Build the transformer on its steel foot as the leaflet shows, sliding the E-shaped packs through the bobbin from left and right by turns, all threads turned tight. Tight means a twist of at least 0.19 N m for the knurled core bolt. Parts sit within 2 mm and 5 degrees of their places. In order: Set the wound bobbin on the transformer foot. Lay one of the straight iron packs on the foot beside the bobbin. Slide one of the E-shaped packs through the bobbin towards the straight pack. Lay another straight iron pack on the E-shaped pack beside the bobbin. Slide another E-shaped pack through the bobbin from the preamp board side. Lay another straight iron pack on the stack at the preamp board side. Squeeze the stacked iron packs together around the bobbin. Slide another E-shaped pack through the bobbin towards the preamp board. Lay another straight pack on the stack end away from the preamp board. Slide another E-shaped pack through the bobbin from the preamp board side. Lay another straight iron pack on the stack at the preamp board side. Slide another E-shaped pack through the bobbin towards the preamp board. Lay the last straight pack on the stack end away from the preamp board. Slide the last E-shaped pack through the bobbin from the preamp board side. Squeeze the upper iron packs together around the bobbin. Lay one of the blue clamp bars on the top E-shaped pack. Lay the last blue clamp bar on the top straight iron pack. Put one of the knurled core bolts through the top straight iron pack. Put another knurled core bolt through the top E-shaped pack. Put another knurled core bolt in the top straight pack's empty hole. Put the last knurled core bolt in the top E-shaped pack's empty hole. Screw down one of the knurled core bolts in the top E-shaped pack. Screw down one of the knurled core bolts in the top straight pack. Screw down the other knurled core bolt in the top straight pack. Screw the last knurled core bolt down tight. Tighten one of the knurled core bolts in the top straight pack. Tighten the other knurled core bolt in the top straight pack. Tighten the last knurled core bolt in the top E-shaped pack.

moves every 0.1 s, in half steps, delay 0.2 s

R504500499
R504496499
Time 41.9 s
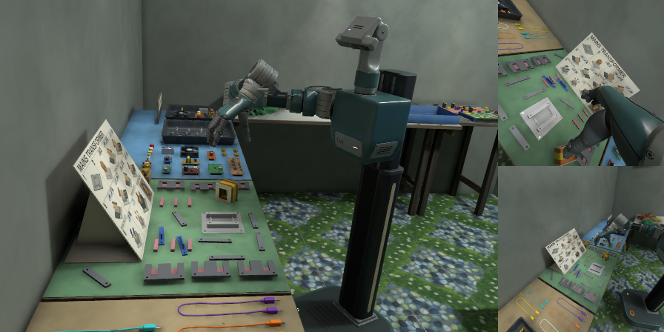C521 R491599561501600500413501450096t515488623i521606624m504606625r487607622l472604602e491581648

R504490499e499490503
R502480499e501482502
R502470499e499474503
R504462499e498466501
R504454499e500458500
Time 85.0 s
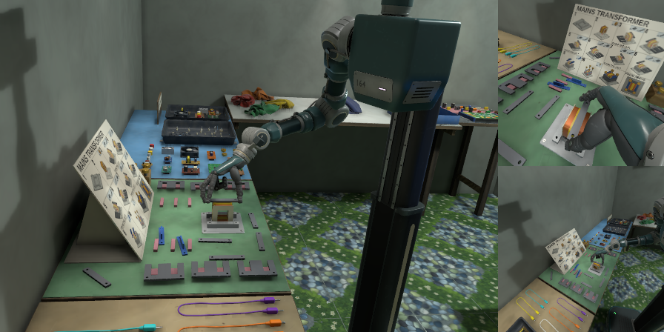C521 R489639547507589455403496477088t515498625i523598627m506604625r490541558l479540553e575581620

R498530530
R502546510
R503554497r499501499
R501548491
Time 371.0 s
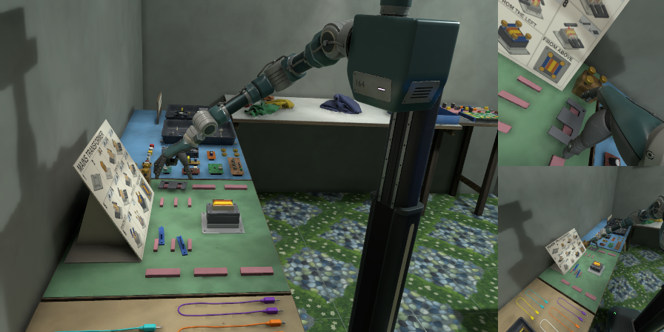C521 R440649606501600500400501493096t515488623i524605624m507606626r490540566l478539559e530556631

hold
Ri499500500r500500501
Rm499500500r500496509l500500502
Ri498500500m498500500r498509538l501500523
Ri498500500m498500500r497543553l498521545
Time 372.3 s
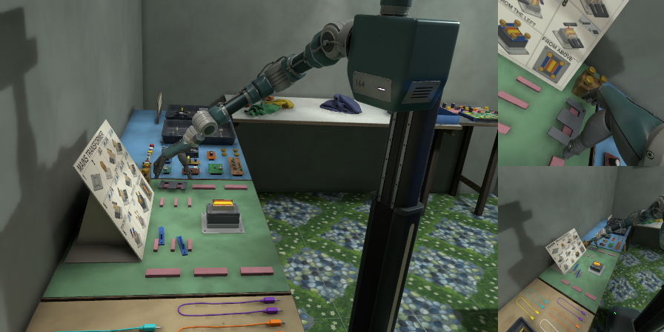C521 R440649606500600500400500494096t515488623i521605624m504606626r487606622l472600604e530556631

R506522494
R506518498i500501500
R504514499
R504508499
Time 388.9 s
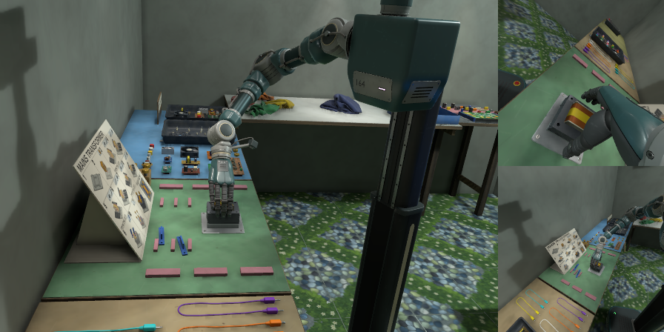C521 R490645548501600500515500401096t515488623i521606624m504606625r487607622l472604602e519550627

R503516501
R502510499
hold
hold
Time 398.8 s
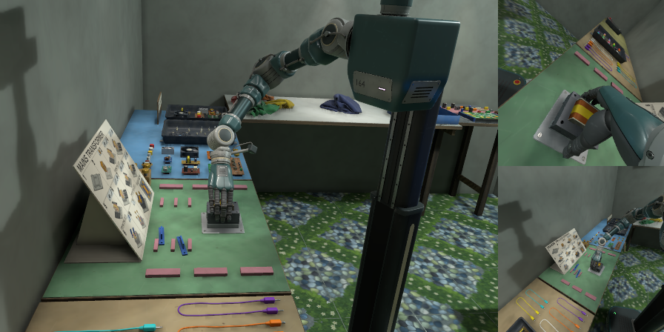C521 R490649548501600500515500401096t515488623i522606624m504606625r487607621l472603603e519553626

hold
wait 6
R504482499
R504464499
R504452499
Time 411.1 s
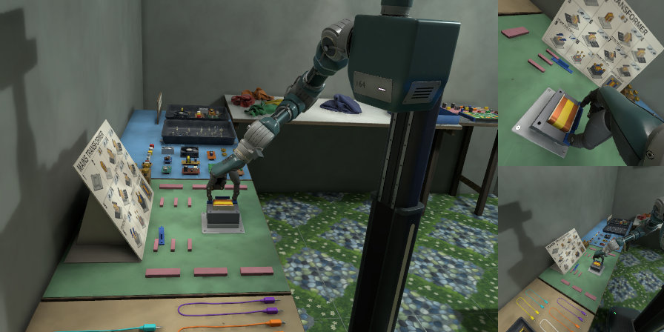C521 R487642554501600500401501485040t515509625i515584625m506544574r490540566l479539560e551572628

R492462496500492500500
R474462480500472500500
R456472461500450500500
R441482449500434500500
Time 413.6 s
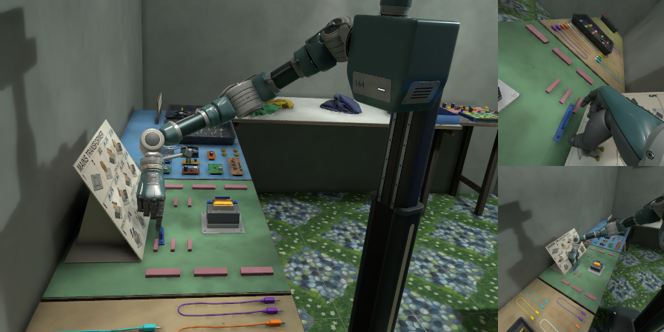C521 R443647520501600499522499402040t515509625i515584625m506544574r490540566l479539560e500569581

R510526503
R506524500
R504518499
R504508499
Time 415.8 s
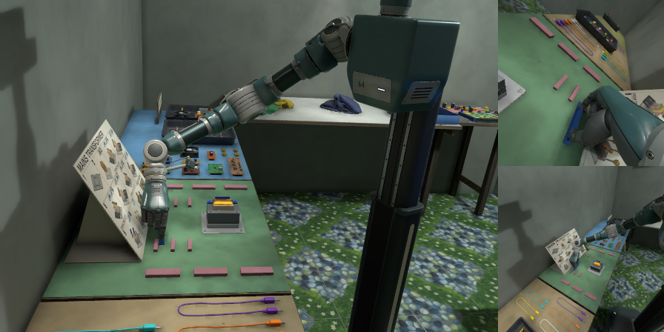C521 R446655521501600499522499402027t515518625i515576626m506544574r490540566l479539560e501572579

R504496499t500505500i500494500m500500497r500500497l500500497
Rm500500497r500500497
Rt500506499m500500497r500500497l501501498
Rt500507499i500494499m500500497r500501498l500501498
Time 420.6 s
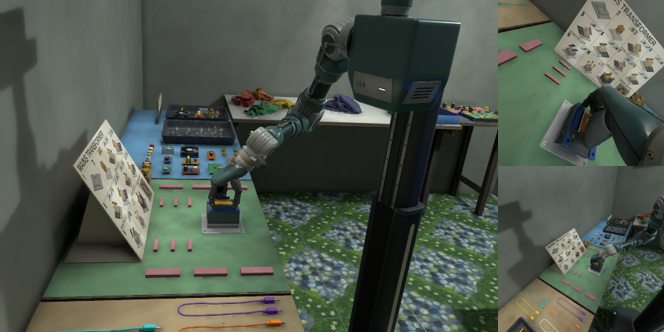C521 R489641538501600500401501486027t515516624i515573625m506544567r490541560l478540554e553586614

Rt500501500i500499500
Rt500499500i500501500
Rt500499500i500501500
Rt500498500i500502500
Rt500497500i500503500
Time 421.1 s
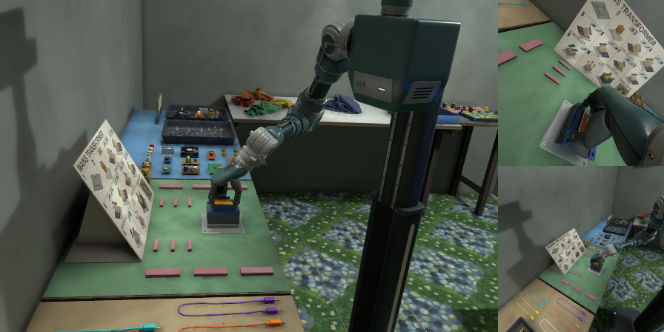C521 R489641538501600500401501486029t515515624i515575626m506544567r490541560l478540554e553586614

Rt500493500i500508500m500500502r500500502l500500501
Rt500495500i500508500m500500504l501499502
Rm500500505l501498503
Rm500500504r500500502l501499503
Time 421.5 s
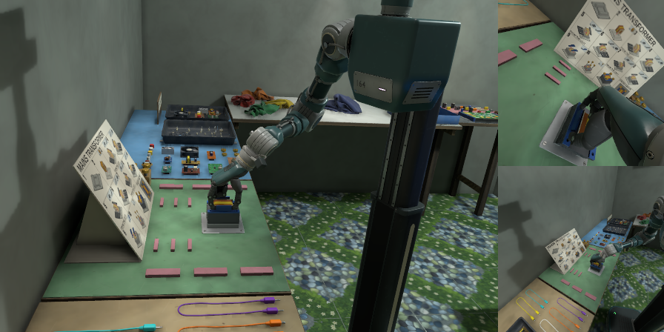C521 R489641538501600500401501486037t514510624i515581626m506544568r490541561l478540555e553586614

Rm500500503r500500502
Rr500500502l500500502
Rr500500502
hold
Rl500500501
R501496497r500499501
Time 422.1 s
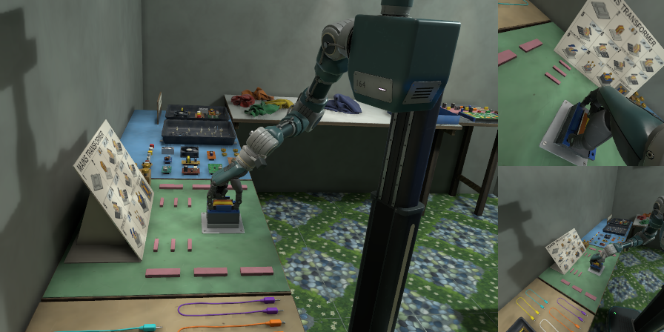C521 R489641538501600500401501486040t515509624i515584626m506544574r490541564l478539559e553586614

R503484497
R503474497r500499501
R503474497
R501480497
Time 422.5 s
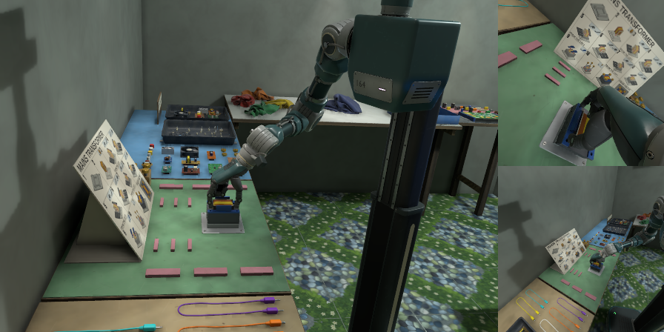C521 R489639538501600500401501486040t515509624i515584626m506544574r490540566l478539560e553585614

R501490497
hold
hold
hold
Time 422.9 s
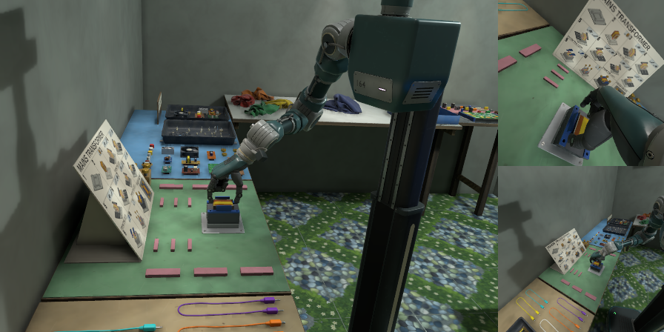C521 R489636538501600500401501486040t515509624i515584626m506544574r490540566l478539560e552585615

Rt500497501i502505501m500500507
Rt500490501i504512500m499505525
Rt501484500i506517499m499529544
Rt501484498i506515498m500552541
Ri505509499m501551523
Rm501535505
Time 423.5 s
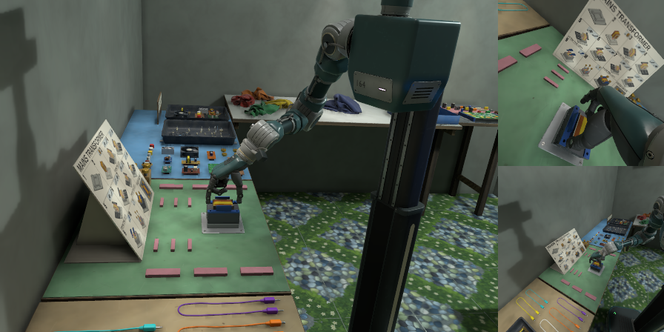C521 R489636538501600500401501486060t515498625i519597626m505550603r490540566l478539560e552585615

Ri501501500
Rt500499500
hold
hold
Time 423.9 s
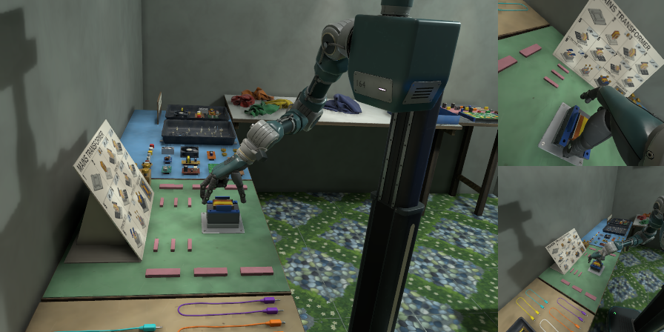C521 R489636538501600500401501486096t515489623i523605625m506604625r490540566l478539560e552585615

hold
R489484510500504500500t500503501i500494501m500495500e487488511
R473466525500510500500t500509501i500488501m500490500
R450456544500516500500t500511501i500486500m500487500
R434458560500522500500t500512500i500488500m500488500
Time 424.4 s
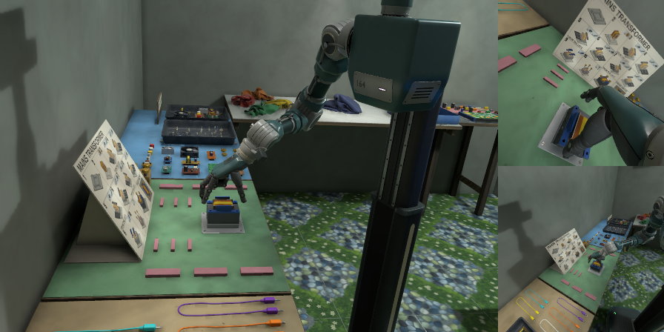C521 R488635538501600500401501487096t515489623i523604625m506604625r490540566l478539560e551584615

R420470572501526502500t499511500i500488500m500488500
R413486578501528502500t500512500i500487500m500488500e473478514
R410494581500528500500t500513500i500488500m501488500e472480510
R410498581500528500500t500511500i500494500m501488500e471486502
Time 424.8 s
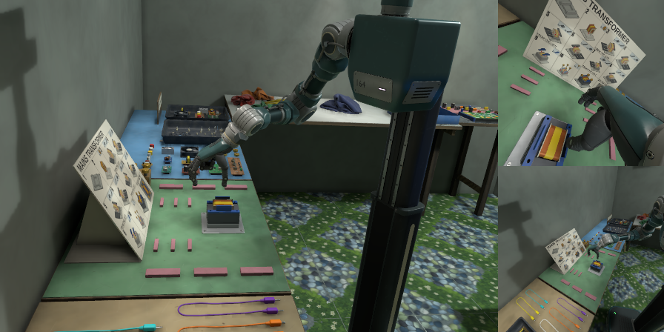C521 R474627551501600500400501502069t515503624i523586625m506588625r490540566l478539560e546580619

R412500581501530502500t500510500i500495500m500495500e469492496
R410498581501530502500t500503500i500496500m500496500
R410498581501530502500t500503500
R412498581501528502500
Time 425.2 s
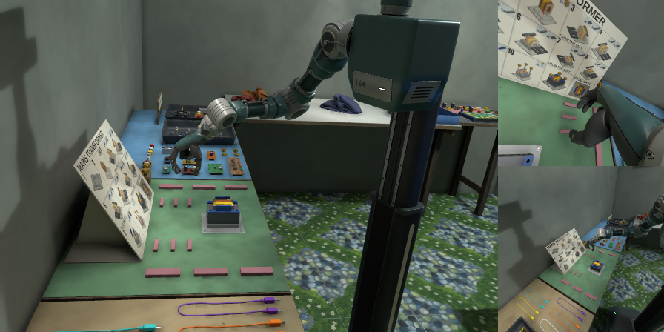C521 R454627568501600500403501523042t515518624i523575625m507574625r490540566l478539560e540577620

R414502580501528502500t501511498i500495499m500495499r500500498l501501498
R413508578501528502500t500502500i500499500m500499500r500501500l501500500
R423520568501526502500i500501500r500500501
R436530557501522502500r500500501l500500501
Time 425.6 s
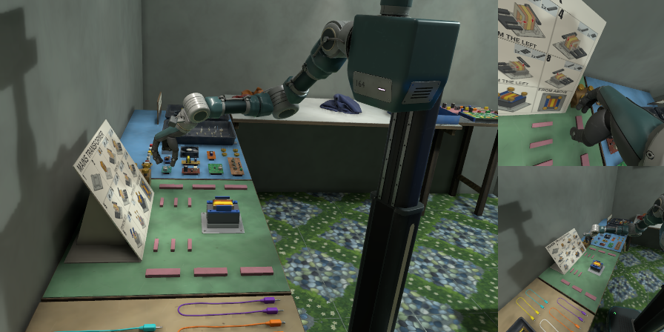C521 R434627586501600500410501544033t515522624i523570625m507571625r490540566l478539559e531576615

R457530541503516501500i500502500
R475522524503510501500
R491512510
hold
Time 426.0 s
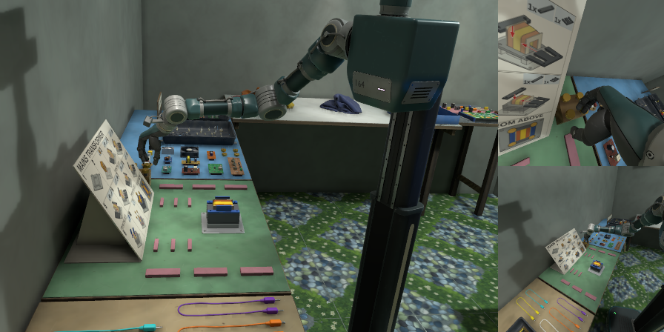C521 R419632600500600500419501558034t515522624i523572625m507571625r490540566l479539560e521576607

hold
hold
hold
R494514494
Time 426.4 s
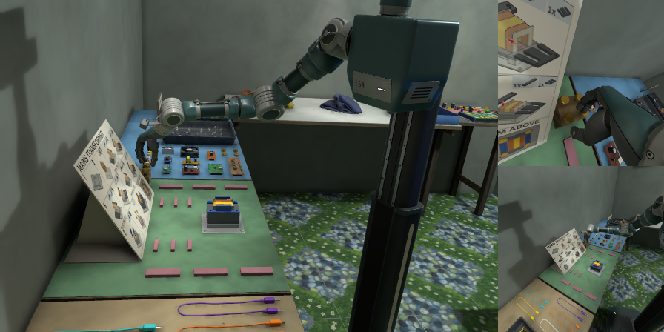C521 R418634601500600500420500560035t515522624i523572625m507571625r490540566l479539560e519576606

R487530488
R491532488
R501526496
R504514501
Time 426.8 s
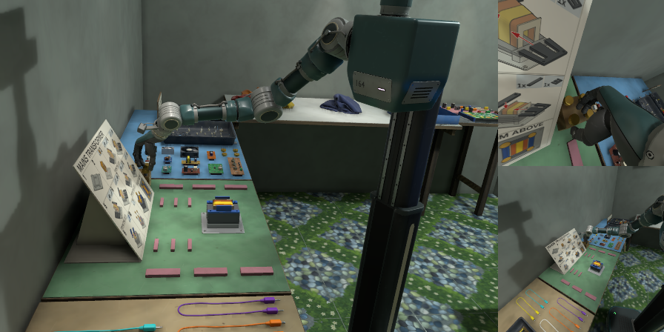C521 R416639600500600500420500560035t515522624i523572625m507571625r490540566l479539560e518577603

hold
hold
hold
hold
hold
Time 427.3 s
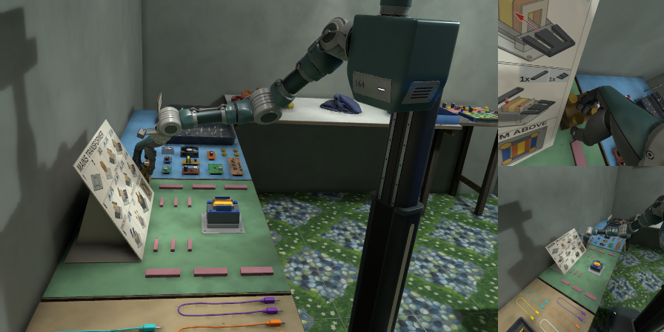C521 R416641600500600500420500560035t515522624i523572625m507571625r490540566l479539560e517578601

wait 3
Rt500506500i500496500m500495500
hold
Rt500505500i500496500m500495500
Rt500505500i500496500m500495500
Rt500504500i500496500m500495500
Rt500502500i500496500m500495500
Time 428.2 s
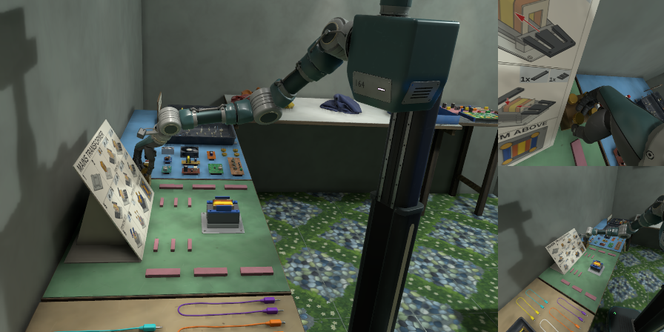C521 R416641600500600500420500560026t515527625i523569625m507567625r490540566l479539560e517578601

Rt500499500i500496500m500501500
Ri500496500
Ri500496500
Rt500506498i500499499m500497499
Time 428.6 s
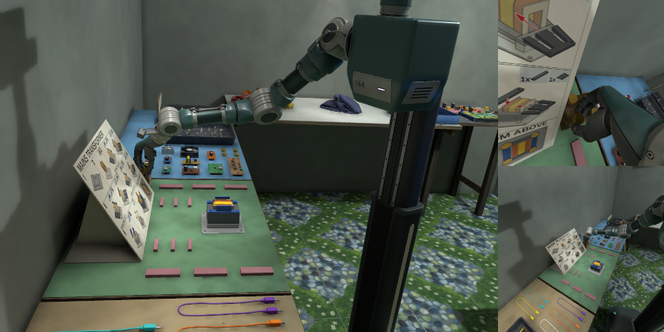C521 R416641600500600500420500560020t515528625i523563625m507564626r490540566l479539560e517578601

Rt501511497i500498499m499494498r500500498l500500498
Rt501509498i500499499m500495499r500500497l501500497
R504496499t501508498i499496499r500500497
Rt501509498m500495499r500500497l501501497
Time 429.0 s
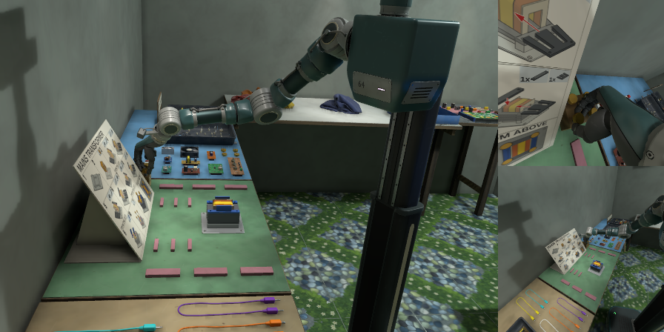C521 R416641600500600500420500560019t515530624i524563625m506564625r490540566l478539559e517578601

Rt500510498i499495499m499495498r500500497
Rr500500497l500500498
Rm500495498r500500497l500500498
R502488499l500501498
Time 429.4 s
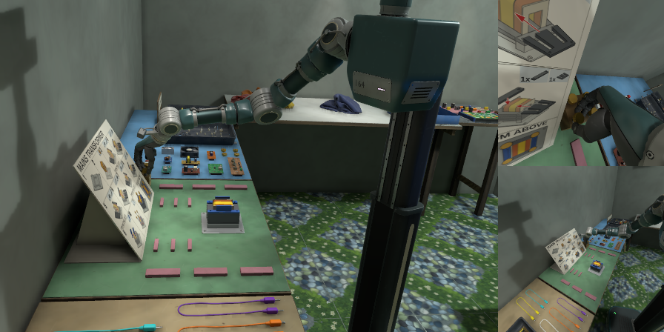C521 R416641600500600500420500560018t515530624i524563625m506563626r490540561l479540555e517578601

R502472499t501510497r500501497l500501498
R504454501e496484518
R504436499
R506426498500496500500r500501499l500501499
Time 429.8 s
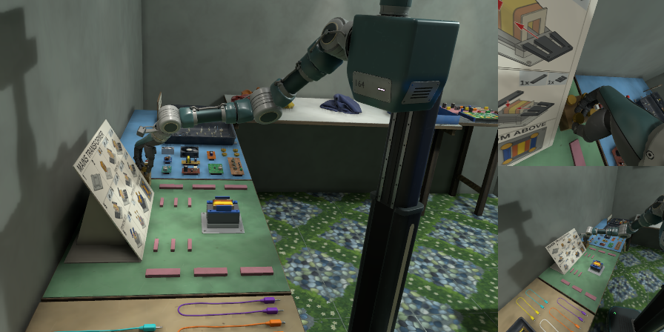C521 R416639600500600500420500560018t515530625i524562625m506563625r490540558l479541553e517577602

R510422492500490500500t501511497i499495498m500494498
R527436475500474500500t501513497i499494498r500501499l500501499
R553466451500448500500t501514496i499493498m499493497r499501499
R572490434499428498500r499501499
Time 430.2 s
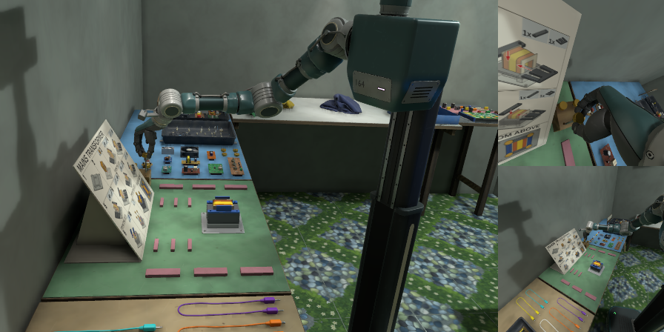C521 R417625599500600500418500557017t515530624i524562625m507563625r490542557l478541551e518573608

R576496428500422500500e547468566
R576498428500422500500m500493497
R576500428497422499500
R573500427497422499500
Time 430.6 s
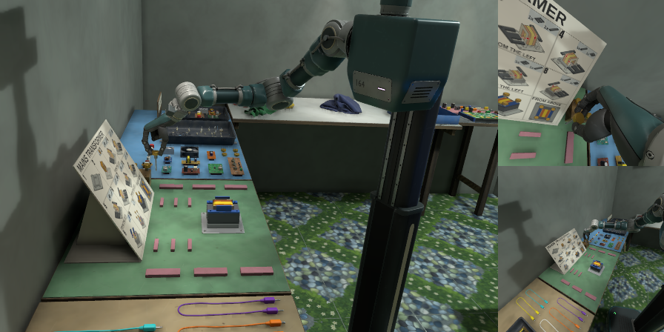C521 R430620586500600501401500514017t515530624i524562625m506563625r490543556l478542551e528569621

R573498427498422501500
R575498426500422500500
R576500428500420500500
R576500428497420499500
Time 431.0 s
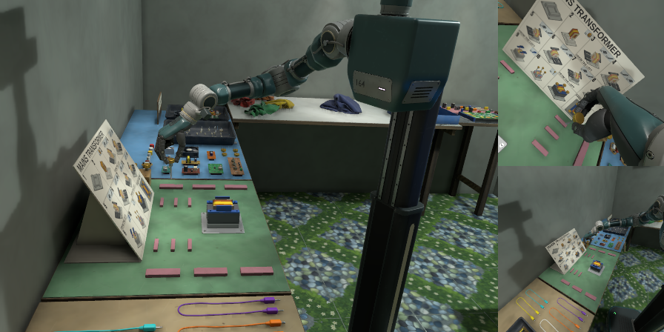C521 R445620571500600500410501457017t515530624i524562625m506563625r490543556l478542551e532559631

R576500428497422499500e481490494
R573500427500422500500e483516483
R575500426500422500500
R571500427497426499500
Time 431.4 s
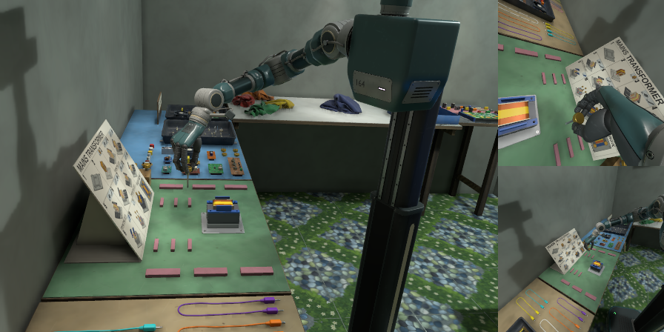C521 R462621556501600500449501414017t515530624i524562625m506563625r490543556l478542551e528552633

R567502433497432499500
R552510449500446500500
R530522470500470500500
R513524489499488498500t500511497i499494498m500494498
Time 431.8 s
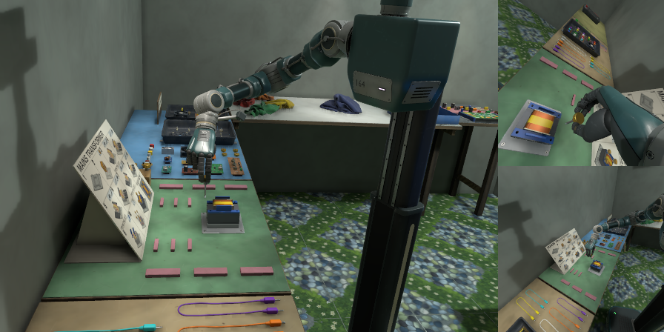C521 R477621541501600500501500400017t515530624i524562625m506563625r490543556l478542551e524559626

R504514499t500509497i499495498m500495498
R502502499
hold
Rt501510498i499496499
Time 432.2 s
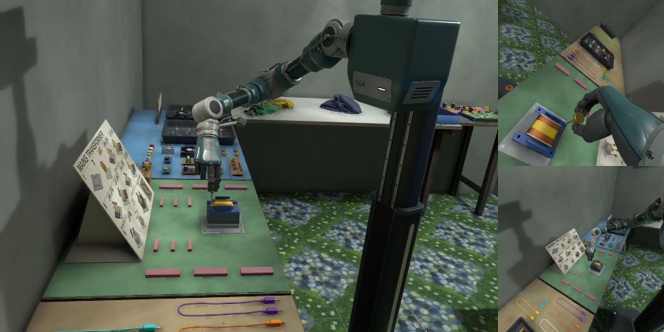C521 R480625537502600500516500401017t515530624i524562625m506563625r490543556l478542551e523563622

hold
hold
hold
hold
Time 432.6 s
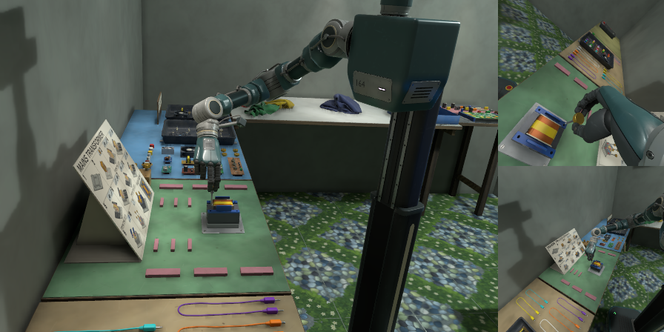C521 R480625537502600500516500401018t515530624i523562625m506563625r490543556l478542551e523563622

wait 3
R502504499
R501508502
R501510502
R502508499
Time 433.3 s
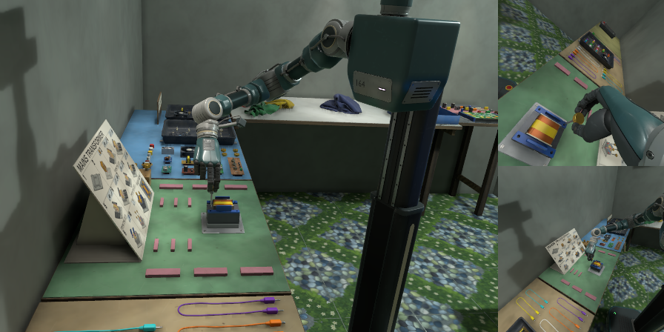C521 R480626537502600500515500401018t515530625i523562625m506563625r490543556l478542551e523563622

R504510499
R502510499
R502510499
R502508499
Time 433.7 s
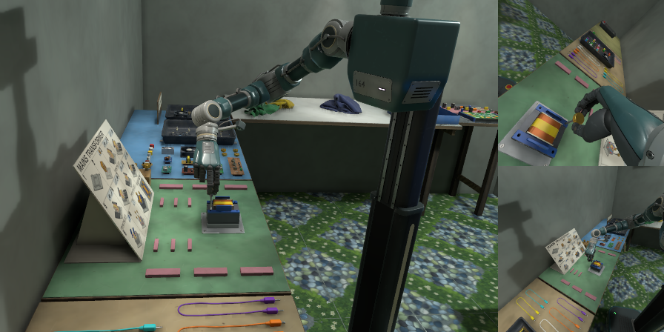C521 R480628537502600500515500401018t515530625i523562625m506563625r490543556l478542551e524564622

R504508499
R504510499
R502510499
R502510499
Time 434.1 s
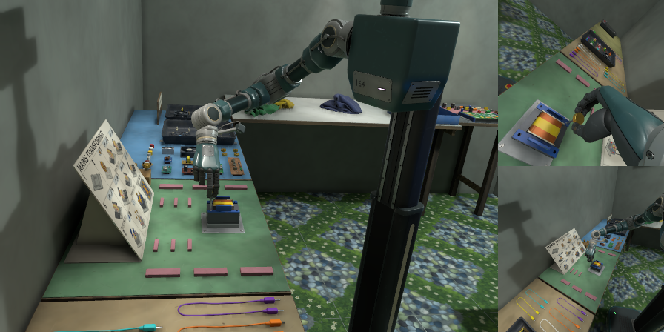C521 R480630537502600500515500401018t515530625i523562625m506563625r490543556l478542551e524565621

R502510499
R504510499
R504508499
R504508499
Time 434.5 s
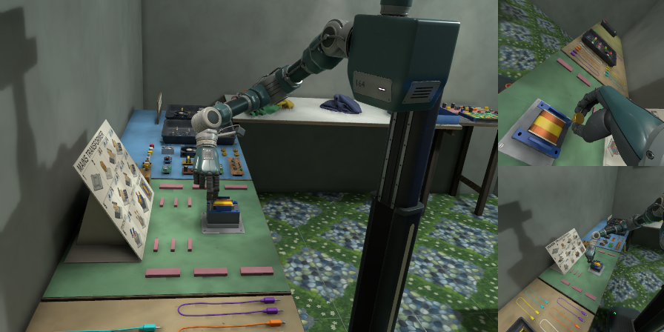C521 R480633538502600500515500401018t515530625i523562625m506563625r490543556l478542551e524567620

R502510499
R502510499
R502510499
R504510499
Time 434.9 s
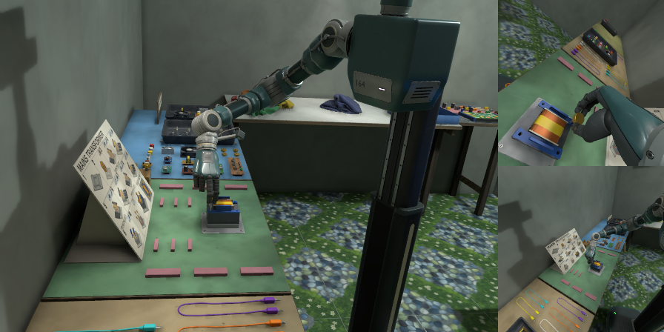C521 R480635537502600500515500401018t515530625i523562625m506563625r490543556l478542551e525568620

R504508499
R502508499
R502510499
R502510499
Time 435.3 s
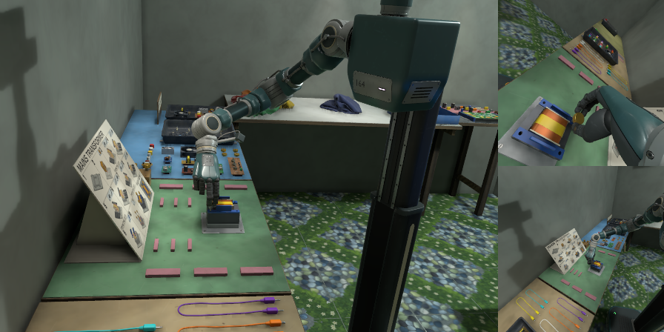C521 R480637537502600500515500401018t515530625i523562625m506563625r490543556l478542551e525569619

hold
R504500499
Rt500511497i499494498m500494498
Rt500509497i499495498m500495498
Rt500508498i499496499m500496498
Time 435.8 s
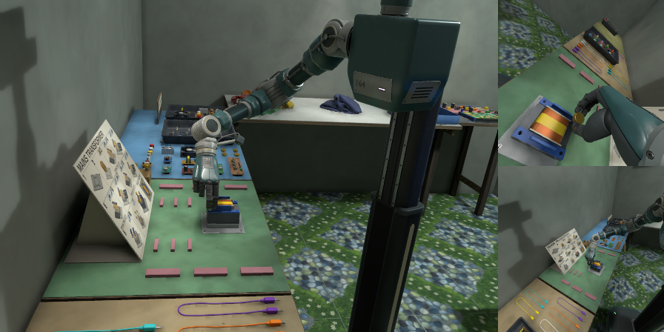C521 R480639537502600500515500401017t515530624i523562625m506563625r490543556l478542551e525570618

Rt500503500i500499500m500499500
Rt500499500i500501500m500501500
Ri500502500m500501500
Rt500498500i500502500m500502500
Rt500498500i500503500m500503500
Rt500494500i500505500m500506500r500499501l500499501
Rt500494500i500506500m500506500r501497503l500500503
Ri500505500r500498506l500499504
